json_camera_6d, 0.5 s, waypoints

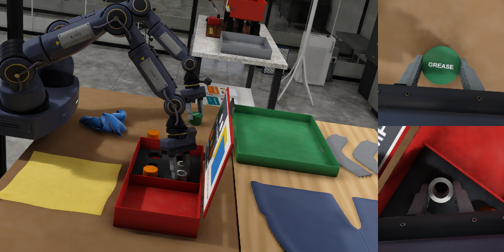R -27 155 1443, 8 99 13, -79 14 -60, 37. L 29 -45 1934, 12 98 16, -69 20 -70, 57. Base. Camera 1573, 13 -91 -39
{"right": {"position": [-0.027, 0.155, 1.443], "rotation": [0.610, 0.055, -0.791, -0.788, 0.142, -0.598], "gripper": 0.037}, "left": {"position": [0.029, -0.045, 1.934], "rotation": [0.716, 0.031, -0.697, -0.688, 0.200, -0.698], "gripper": 0.057}, "base": [0.000, 0.000, 0.000]}

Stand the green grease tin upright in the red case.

{"right": {"position": [-0.027, 0.155, 1.443], "rotation": [0.614, 0.055, -0.787, -0.785, 0.144, -0.602], "gripper": 0.052}, "left": {"position": [0.033, -0.070, 1.923], "rotation": [0.713, 0.033, -0.700, -0.691, 0.198, -0.695], "gripper": 0.047}, "base": [0.000, 0.000, 0.000]}
